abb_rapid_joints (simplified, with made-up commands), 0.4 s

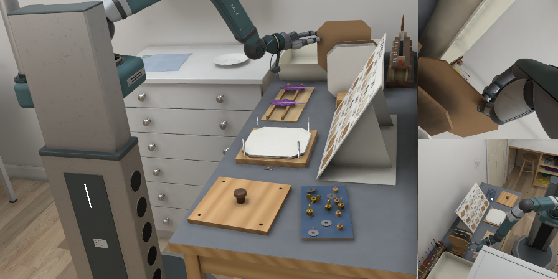R joints 46 63 89 -63 -94, 559 -561 194, 13 -99 4, 99 13 -6, 0, tips 16 42 122, 21 55 124, 2 55 124. Torso joints 723. Base. Camera -1201 -844 711, 83 35 -44, 33 -94 -12
MoveAbsJ [45.7,63.2,89.4,-62.5,-94.0], v10, fine, tool0;
g_MoveTo 0.0;
Set_thumb [15.5,42.2,122.4];
Set_index [20.7,54.5,124.1];
Set_middle [2.4,54.6,124.2];
Set_torso [723.4];
Set_base [0.0,0.0,0.0];

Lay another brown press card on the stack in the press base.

MoveAbsJ [41.1,47.9,109.7,-61.7,-100.9], v300, fine, tool0;
Set_thumb [20.4,73.0,104.6];
Set_index [19.4,33.6,112.9];
Set_middle [4.4,43.3,118.3];
Set_base [0.2,0.0,0.0];
